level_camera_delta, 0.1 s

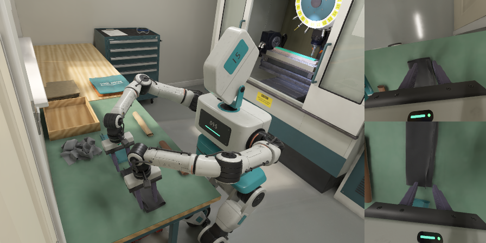R -206 795 887, 13 99 7, -86 15 -50, 50. L -70 796 687, 13 99 7, -86 15 -49, 50. Base. Camera 837, 4 51 86, 100 -8 0

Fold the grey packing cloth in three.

R499499499500500501500 L498499499499500501500 B500500500
